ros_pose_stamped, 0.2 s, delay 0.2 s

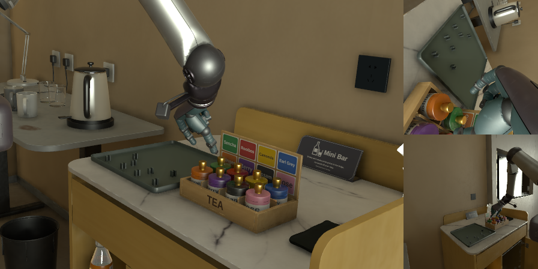R 541 -113 127, 50 -5 -87, 8 100 -1, 41, tips 15 8 125, 14 85 126, 7 44 70, -10 41 63, -21 39 57. Base. Camera -142 -871 417, 65 72 -25, 75 -66 5
pose: {position: {x: 0.5412, y: -0.1131, z: 0.1267}, orientation: {x: 0.037, y: 0.965, z: -0.016, w: 0.259}}
gripper: {position: 0.0408}
thumb: {thumb_x: 0.0147, thumb_y: 0.0084, thumb_z: 0.1248}
index: {index_x: 0.0143, index_y: 0.0847, index_z: 0.1258}
middle: {middle_x: 0.0067, middle_y: 0.0436, middle_z: 0.0704}
ring: {ring_x: -0.0098, ring_y: 0.0406, ring_z: 0.0631}
little: {little_x: -0.0214, little_y: 0.0386, little_z: 0.0572}
base: {forward: 0.0000, left: 0.0000, turn_left: 0.000}

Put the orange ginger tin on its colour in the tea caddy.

pose: {position: {x: 0.5358, y: -0.1617, z: 0.2189}, orientation: {x: 0.010, y: 0.966, z: -0.005, w: 0.260}}
gripper: {position: 0.0475}
thumb: {thumb_x: 0.0148, thumb_y: 0.0040, thumb_z: 0.1246}
index: {index_x: 0.0144, index_y: 0.0892, index_z: 0.1257}
middle: {middle_x: 0.0067, middle_y: 0.0436, middle_z: 0.0742}
ring: {ring_x: -0.0098, ring_y: 0.0408, ring_z: 0.0655}
little: {little_x: -0.0209, little_y: 0.0386, little_z: 0.0592}
